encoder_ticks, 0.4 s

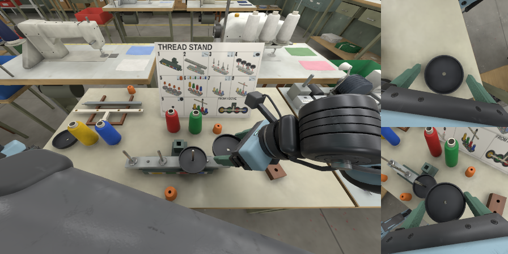R joints 113 37 -74 135 -105 78 35, 399 -34 907, 23 44 -87, 89 -46 0, 91. L joints 130 127 -107 117 -81 90 -113, 181 542 782, -8 -33 -94, -98 22 0, 109. Torso joints 326. Base. Head 17 53. Camera 211 22 1218, 57 17 -80, 29 -96 0
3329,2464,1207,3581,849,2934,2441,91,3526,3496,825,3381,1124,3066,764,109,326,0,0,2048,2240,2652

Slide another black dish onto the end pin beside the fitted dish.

3275,2471,1170,3584,772,2910,2432,76,3523,3496,816,3379,1120,3054,761,109,326,0,0,2048,2240,2652
